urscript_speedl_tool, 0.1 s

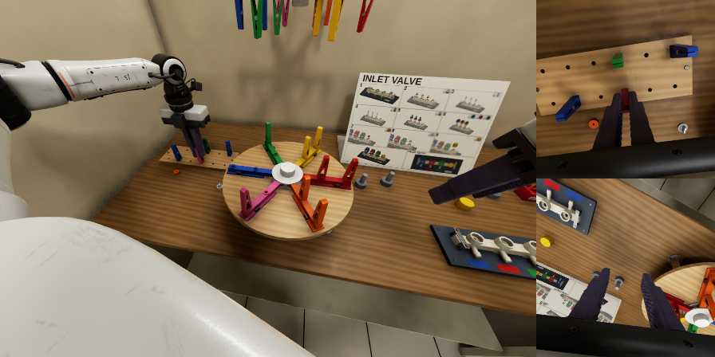R 292 209 175, 8 93 36, -99 12 -10, 50. L -242 388 499, 0 100 1, 98 0 -18, 11. Base. Head 28 46. Camera 444, 0 72 70, 100 0 0

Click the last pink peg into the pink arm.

speedl(in_tool([0.000, 0.000, 0.000, 0.00, 0.00, 0.00]), a=5) # right
rq_move(156) # right
speedl(in_tool([-0.001, 0.002, -0.056, 0.00, 0.00, 0.00]), a=5) # left
rq_move(255) # left
set_base([0.000, 0.000, 0.00])
set_head([0.00, 0.00])
